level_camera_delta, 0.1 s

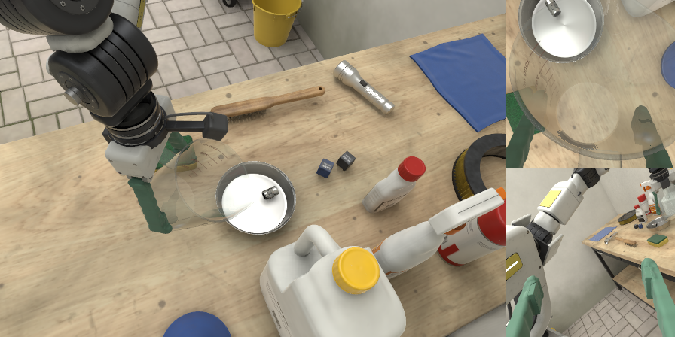R -674 344 614, 100 7 5, 2 38 -93, 124. L -71 516 248, 17 98 -4, -22 0 -98, 108. Camera 655, 9 87 49, 99 -10 0

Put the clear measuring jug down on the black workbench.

R500500500 L498503494496512486490
